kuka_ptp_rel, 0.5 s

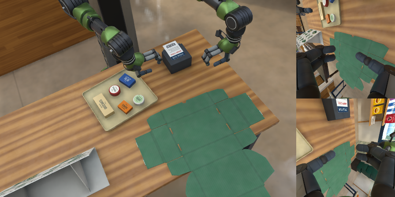R joints -13 8 89 9 -94 -71, 519 0 212, 7 76 -65, 6 64 76, 45, tips 0 -32 130, 12 31 131, -12 31 131. L joints 8 30 59 2 -90 -103, 633 204 211, -6 -67 -74, 6 74 -67, 44, tips 0 31 130, 12 -30 131, -12 -30 131. Torso joints 810. Base. Camera 1221 -279 1141, -51 16 -84, 44 89 -10

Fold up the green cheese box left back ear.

R: PTP_REL {A1 0.03, A2 0.18, A3 -0.30, A4 0.01, A5 0.06, A6 -0.04}
R: GRIP(45.4)
L: PTP_REL {A1 -0.01, A2 0.23, A3 -0.47, A4 -0.01, A5 0.18, A6 0.01}
L: GRIP(44.3)
SET_base({forward 74.0, left 10.3, turn_left 0.22})
